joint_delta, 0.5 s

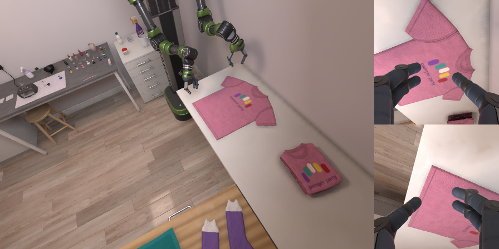R joints -18 17 86 -42 -82 -99, 638 -125 140, 24 3 -97, -48 87 -9, 48, tips 0 -33 146, 12 32 147, -12 32 147. L joints -8 23 92 -38 -89 -112, 660 214 217, 21 -2 -98, 41 91 7, 49, tips 0 33 146, 12 -32 147, -12 -32 147. Torso joints 711. Base. Camera 1443 -409 1009, -54 12 -83, 43 89 -15

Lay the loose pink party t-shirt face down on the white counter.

R518508464550608327462t500518495i500486497m500486497 L509445526546579372461t500481495i500514497m500514497 B500500500
